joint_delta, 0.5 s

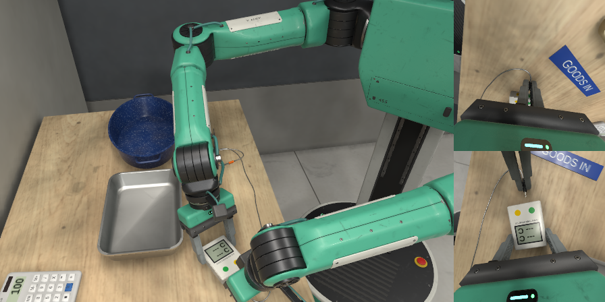R joints 83 45 -96 86 -84 63 -32, 676 -227 19, 10 30 -95, 94 -33 0, 67. L joints 84 -8 -102 36 -65 72 109, 720 -125 15, -12 -31 -94, 94 -34 0, 5. Torso joints 628. Camera 1060 66 689, -63 -44 -64, -57 82 0

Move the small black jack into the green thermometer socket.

R500500500500500500500488 L495473502453501509483495
